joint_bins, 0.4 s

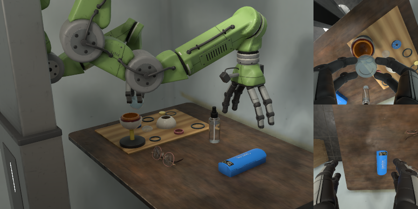R joints 17 -29 73 70 117 151 11, 419 -298 229, 0 0 -100, 0 100 0, 126, tips 18 -74 147, 18 74 147, -18 74 147, -18 -74 147. L joints -7 -41 46 106 122 144 4, 320 170 166, 0 1 -100, 58 82 1, 36, tips 19 26 131, 18 -25 131, -18 -25 131, -18 26 131. Torso joints 797. Base. Camera -396 -1189 679, 48 82 -33, 85 -52 -5

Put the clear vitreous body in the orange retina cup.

128 128 128 128 128 128 128 255 128 128 128 128 128 128 128 128 128 128 128 128 130 121 116 142 138 115 136 42 128 128 128 128 128 128 128 128 128 128 128 128 128 128 128 128
